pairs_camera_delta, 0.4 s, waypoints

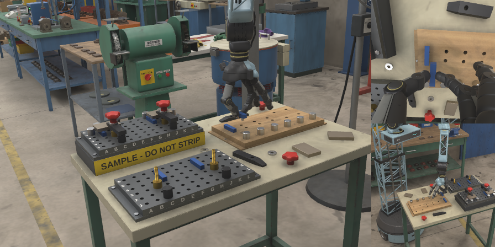R 186 -46 1438, 6 93 36, 87 -22 45, 9, tips 0 -18 175, 30 98 175, 0 14 177, -30 106 171. Camera 570, -6 -93 -35

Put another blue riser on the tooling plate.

position x=-86 y=+31 z=-90 rotation rx=-0.1 ry=+0.0 rz=-0.1 grip=-9 thumb thumb_x=+0 thumb_y=+9 thumb_z=-3 index index_x=+0 index_y=-4 index_z=+1 middle middle_x=+0 middle_y=-14 middle_z=-5 ring ring_x=+0 ring_y=-7 ring_z=+4
